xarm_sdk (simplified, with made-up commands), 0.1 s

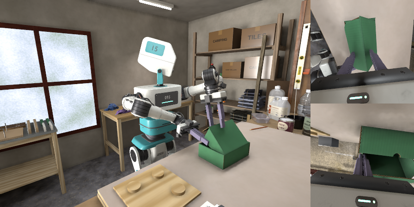R 542 -65 130, 97 -5 -23, 5 100 2, 2. L 540 9 202, 24 -1 -97, 97 -2 24, 56. Base. Camera 1022 -702 502, -80 55 -22, 57 82 -3
right.set_servo_cartesian([541.6, -65.3, 130.3, 174.6, 76.8, 171.7])
right.set_gripper_position(11)
left.set_servo_cartesian([539.5, 9.0, 201.7, 166.1, 0.1, 88.6])
left.set_gripper_position(370)
base.move(0.0, 0.0, 0.0)

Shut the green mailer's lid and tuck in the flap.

right.set_servo_cartesian([541.2, -65.0, 130.9, 174.0, 77.0, 171.1])
right.set_gripper_position(98)
left.set_servo_cartesian([539.2, 9.5, 201.8, 165.9, 0.1, 88.8])
